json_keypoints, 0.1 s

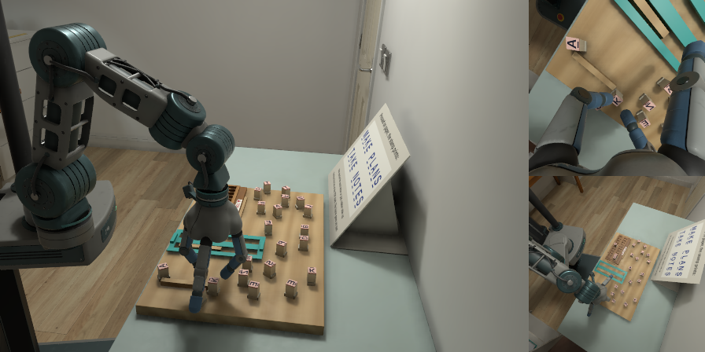R 433 -263 83, 0 0 -100, 96 -29 0, 25, tips 0 -22 157, 124 0 138, 0 22 157, -124 0 138. Base. Camera 427 -978 635, 13 89 -43, 99 -12 3
{"arm": {"points": [433.0, -263.6, 203.5, 412.0, -257.1, 83.4, 454.8, -269.8, 83.6], "thumb": [0.0, -21.9, 157.1], "index": [123.8, 0.0, 138.3], "middle": [0.0, 21.8, 157.4], "ring": [-123.7, 0.0, 138.5]}, "base": [0.0, 0.0, 0.000]}

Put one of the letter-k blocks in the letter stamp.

{"arm": {"points": [432.3, -263.6, 200.5, 411.3, -257.1, 80.4, 454.1, -269.8, 80.5], "thumb": [0.0, -21.3, 157.1], "index": [123.9, 0.0, 138.0], "middle": [0.0, 21.3, 157.3], "ring": [-123.9, 0.0, 138.2]}}
